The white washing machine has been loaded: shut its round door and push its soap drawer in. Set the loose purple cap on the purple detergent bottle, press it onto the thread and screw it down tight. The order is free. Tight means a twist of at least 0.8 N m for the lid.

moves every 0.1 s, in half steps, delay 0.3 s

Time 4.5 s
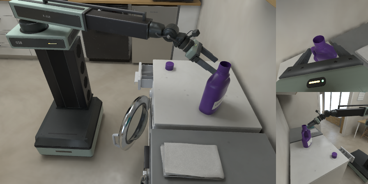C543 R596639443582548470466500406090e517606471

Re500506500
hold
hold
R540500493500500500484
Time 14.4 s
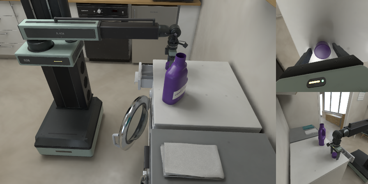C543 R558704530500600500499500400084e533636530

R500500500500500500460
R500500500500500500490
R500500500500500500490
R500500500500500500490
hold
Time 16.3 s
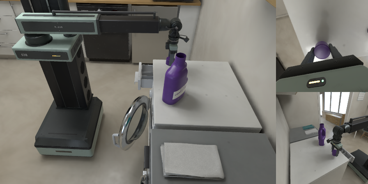C543 R558690530500600500499500400056e533624530

R500440500e498454501
R500440500e498454501
R500440500e498454501
R500440500e498454501
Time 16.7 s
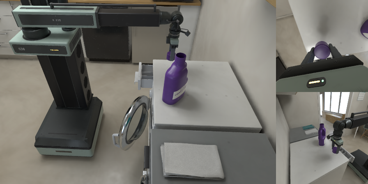C543 R558680530500600500499500400056e533614530

R500440500e498454501
R500440500e498454501
R500440500e498454501
R500440500e497454499
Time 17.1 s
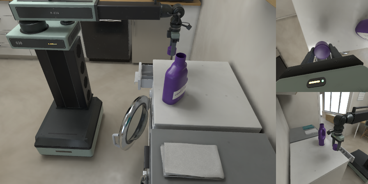C543 R558671530500600500499500400056e533604530

R500440500e497454499
R499442498e497454499
R499438498e497454499
R500440500e498454501
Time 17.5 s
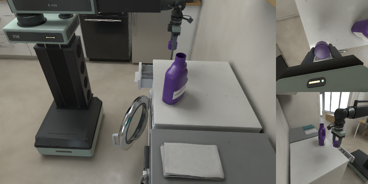C543 R558661531500600500499500400056e533594530

R500440500e498454501
R500440500e498454501
R500442500e498454501
R500442500e498454501
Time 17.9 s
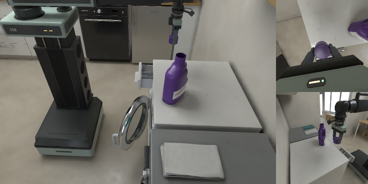C543 R558651530500600500499500400056e533584530

R500442500e498454501
R500442500e498454501
R498446501e498454501
R500452500e498454501
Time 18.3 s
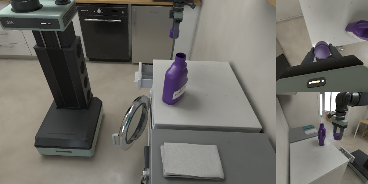C543 R558641530500600500499500400056e533574530

R500462500e498464501
R500478500e498478501
R500492500e497492499
hold
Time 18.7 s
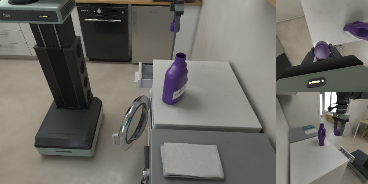C543 R558631530500600500499500400056e533565530

hold
R494500464500458500500
R488500428500416500500
R486498408502398499500
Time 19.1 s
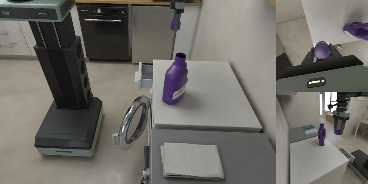C543 R558631531500600500499500400056e533564530

R487498410500398500500
R486500414498396501500
R485500412498396501500
R485500410500396500500
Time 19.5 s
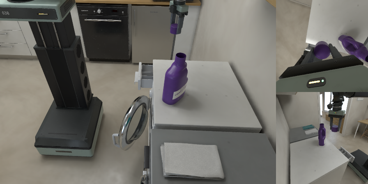C543 R556631514500600501560501420056e531564515

R487500410500396500500
R488500413497396499500
R488500413497396499500
R485500412500396500500
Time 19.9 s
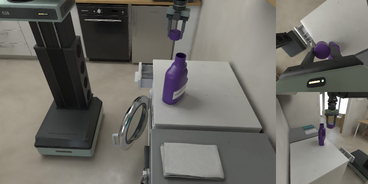C543 R553631493500600501600500492056e528564499

R486500414500398500500
R488500428500414500500
R492500444498434501500
R496500470498462501500
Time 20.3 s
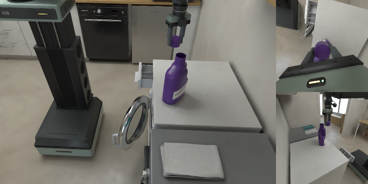C543 R550631475500600501579499561056e526564483

R499500490
hold
hold
hold
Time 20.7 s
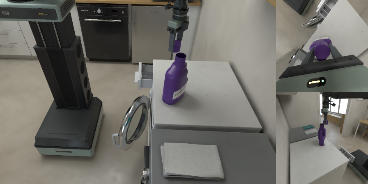C543 R549631470500600500563500578056e525564477

R506498487497500492500
R514498474495500485500
R516496467494500481500
R517496469494500481500
R517494469494500481500
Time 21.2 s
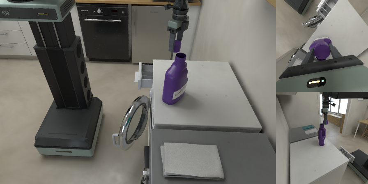C543 R550631468503600499563499578056e523564476

R516492472494500483500
R509494482496500489500
hold
hold
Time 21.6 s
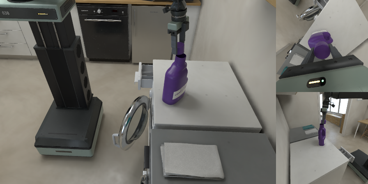C543 R554630462516599494562494578056e518564472

hold
hold
hold
R500502500
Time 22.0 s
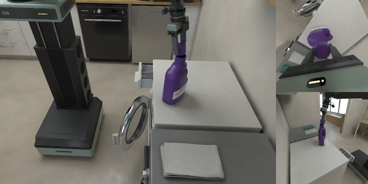C543 R554629460520598493562493578056e517564472

R500504500
R500506500
R500506500
R500508500
R500508500
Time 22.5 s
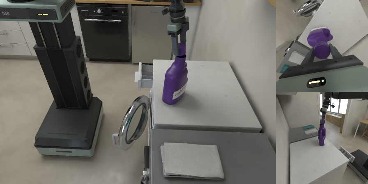C543 R554630460520598493562493578056e517564472

R500508500
R500506500
R500504500
R500502500
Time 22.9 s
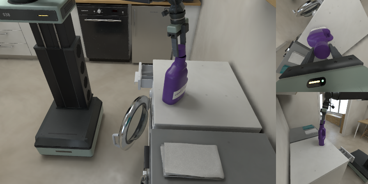C543 R554632460520598493562493578056e517566472

hold
hold
hold
R504500499
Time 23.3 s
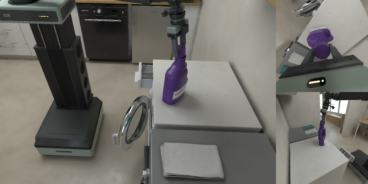C543 R554632460520598493562493578056e517567472

R508500497
R509500497
R508500497501500502500
R504502499502500506500
R500504500503500509500
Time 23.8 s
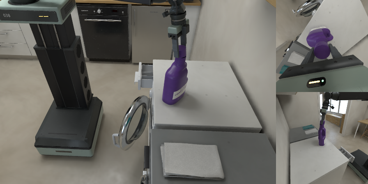C543 R556632460519598493562493578056e519567472

R500504500504500511500
R500504500504500513500
R500504500505500515500
R500504500505500515500
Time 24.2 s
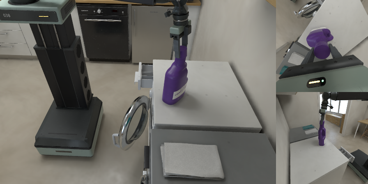C543 R556633460514599495563495578056e523567471

R500502500504500513500
R500500500504500511500
R500498500503500508500
hold
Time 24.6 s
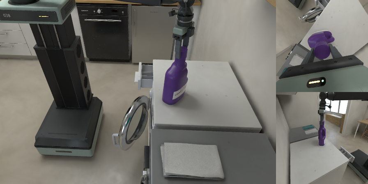C543 R556634460504600499563499578056e530567468

R498500501
hold
hold
hold
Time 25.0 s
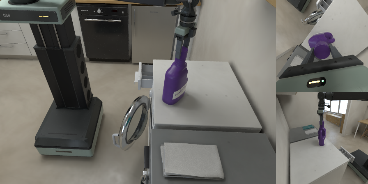C543 R556634460500600500563500578056e532567467

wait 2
R500502500
R500504500
R500504500
R500504500
R500506500
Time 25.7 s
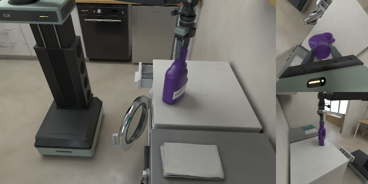C543 R556634460500600500563500578056e532567468

R500508500
R500508500
R500508500
R500508500
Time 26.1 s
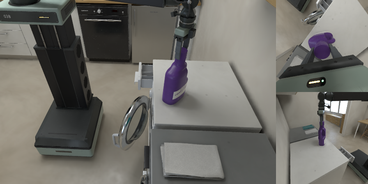C543 R556636460500600500563500578056e532569468

R500510500
R500510500
R500510500
R500510500
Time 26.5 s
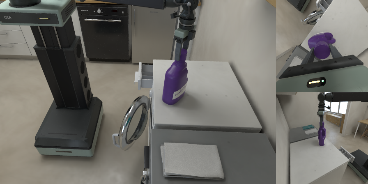C543 R556637460500600500563500578056e532570468

R500510500
R500510500
R500510500
R500510500
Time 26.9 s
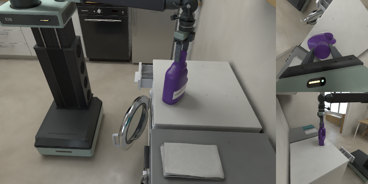C543 R556640460500600500563500578056e532573468

R498510501
R500510500
R506504498500500500500e500500500
R507506496
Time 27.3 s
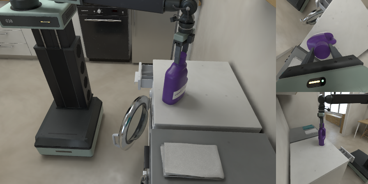C543 R556641460501600500563499578056e532575467

R506506498
hold
hold
R504506501500550500500
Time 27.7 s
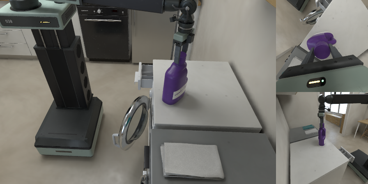C543 R556641460501600500563499578056e532575467

R504506501500598500500
R504506501502622499500
R504506501502622499500
R506506500502624499500
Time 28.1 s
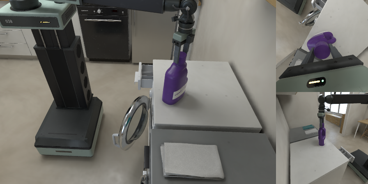C543 R556641460501600500585499553056e532575467

R506506500502624499500
R506504500502624499500
R506504500502624499500
R506504500501626497500
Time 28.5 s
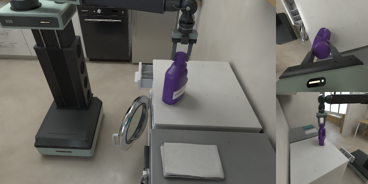C543 R556641460501600500595499468056e533575467

R506504500501626497500
R506504498501624497500
R506504498501624497500
R506504498501624497500
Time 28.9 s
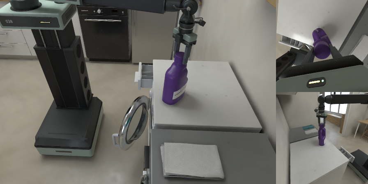C543 R556642459500600500524500403056e533575467

R505502496501624497500
R503502497501624497500
R503502497501624497500
R501502497501622497500
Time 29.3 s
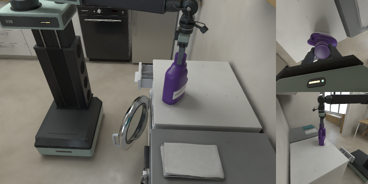C543 R556642459500600500440500420056e533575467

R501502496499616498500
R501502497499576496500
hold
R503502497499506498500
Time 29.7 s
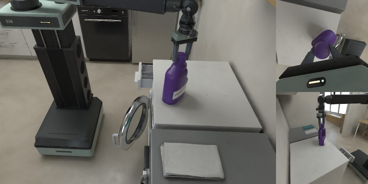C543 R556642459500600500400500490056e533575467

hold
hold
hold
hold
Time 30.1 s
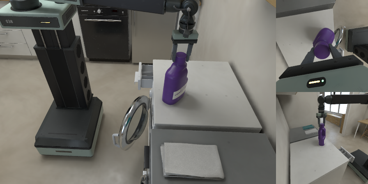C543 R556642459500600500400500496056e533575467

R501504497
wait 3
R503506495499550498500
R503506495499594498500
R503504495499596498500
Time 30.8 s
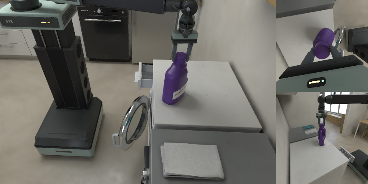C543 R556642459500600500400500496056e533575467

R503504497499570498500
R504504499499540498500
hold
hold
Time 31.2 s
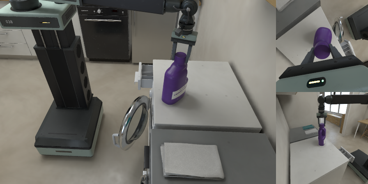C543 R556642459500600500412500547056e533575466

hold
R506506498499504496500
hold
hold
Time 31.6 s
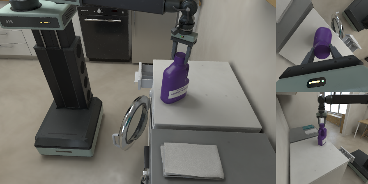C543 R556642459500600501417500556056e532575466

hold
hold
R506508498499552498500
R506508498499600498500
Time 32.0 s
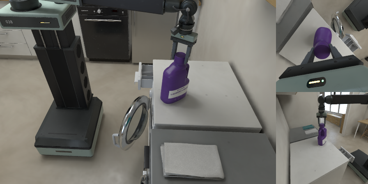C543 R556642459500600501418500557056e532576466

R506508498499624498500
R508508497499612498500
R508508497501490502500
hold
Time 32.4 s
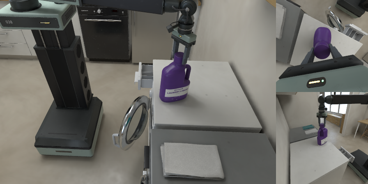C543 R555642459501600501460500592056e532576466

hold
R509508497501438502500
hold
R508508497500530500500
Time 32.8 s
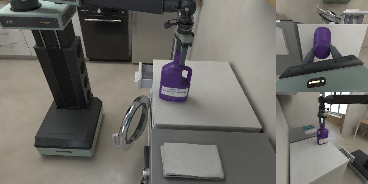C543 R555642459501600500481500598056e532576466

hold
hold
R506508498500538500500
R507506496500512500500
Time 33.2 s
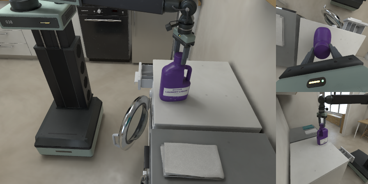C543 R555642459501600501458500591056e532576466

R507508496500510500500
hold
R507506496500506500500
R508506497500500500500
hold
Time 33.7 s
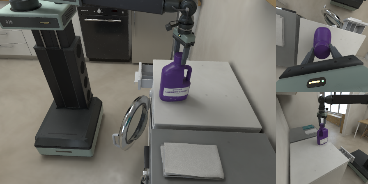C543 R555642459501600500458500591056e532576466

hold
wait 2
R508508497501548502500
R508508497501598502500
R506508498501610502500
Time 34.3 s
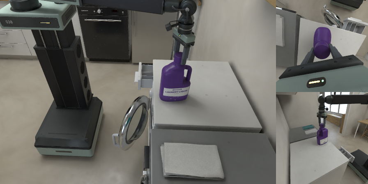C543 R555642459501600500461500592056e532576466

R508508497501474502500
R509508497
hold
R509508497500426500500
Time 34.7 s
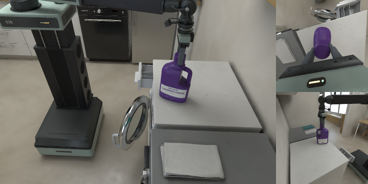C543 R555642460501600500511500599056e532576467

hold
R507508496501538502500
R507508496
hold
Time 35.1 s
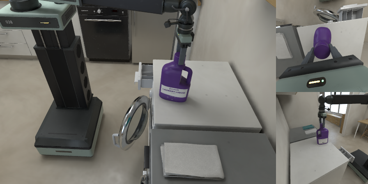C543 R555642460501600500480500598056e532576467

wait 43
R508508497500500500516
hold
hold
hold
hold
R501500497500500500484
hold
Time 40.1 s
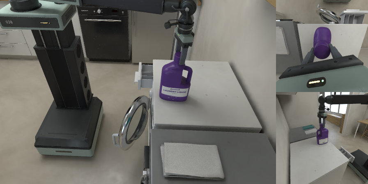C543 R556642460501600500481500598065e532576467

hold
hold
R500498500
hold
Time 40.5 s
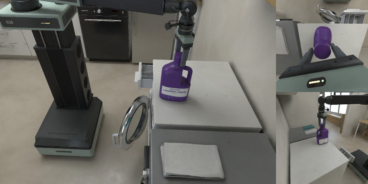C543 R556643459501600500481500598067e532576467

R500496500
R498492501
R498490501
R498492501
hold
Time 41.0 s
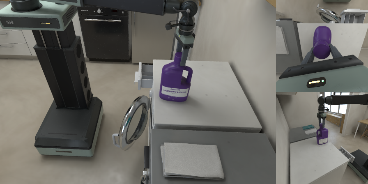C543 R557643459501600500481500598057e532575467

hold
hold
hold
hold
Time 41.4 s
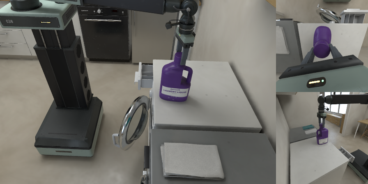C543 R557642459501600500481500598057e532575467

hold
R498498501501456502515
R498498501499414503500
R500498500498394501500
R498498501500392500500
R498500501501392502500
R500500500501392502500
